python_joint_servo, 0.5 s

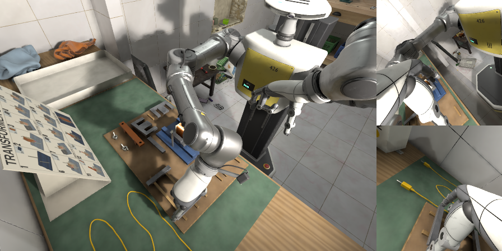R joints 99 11 -74 55 -118 77 -112, 707 173 42, 1 -2 -100, 100 -3 1, 63, tips 10 -3 134, 16 105 136, 7 48 68, -11 45 61. L joints 110 89 -70 126 149 -69 -35, 414 191 244, 0 -1 -100, 14 99 -1, 103, tips 9 9 133, 26 -111 135, 7 -111 135, -11 -44 71. Torso joints 562. Base. Camera 844 303 602, -46 -49 -74, -75 66 3
right.servo_j([1.732, 0.197, -1.294, 0.964, -2.064, 1.352, -1.952])
right.gripper.move(0.063)
right.move_thumb(0.010, -0.003, 0.134)
right.move_index(0.016, 0.105, 0.136)
right.move_middle(0.007, 0.048, 0.068)
right.move_ring(-0.011, 0.045, 0.061)
left.servo_j([1.923, 1.559, -1.229, 2.201, 2.595, -1.211, -0.610])
left.gripper.move(0.103)
left.move_thumb(0.009, 0.009, 0.133)
left.move_index(0.026, -0.111, 0.135)
left.move_middle(0.007, -0.111, 0.135)
left.move_ring(-0.011, -0.044, 0.071)
torso.move(0.562)
base.move(0.000, 0.000, 0.000)

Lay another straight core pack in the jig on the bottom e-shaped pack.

right.servo_j([1.796, 0.185, -1.304, 0.959, -2.047, 1.534, -1.725])
right.gripper.move(0.048)
right.move_thumb(0.009, 0.010, 0.136)
right.move_index(0.016, 0.093, 0.138)
right.move_ring(-0.011, 0.046, 0.060)
left.gripper.move(0.104)
left.move_thumb(0.009, 0.008, 0.133)
left.move_index(0.026, -0.110, 0.135)
left.move_ring(-0.011, -0.043, 0.071)
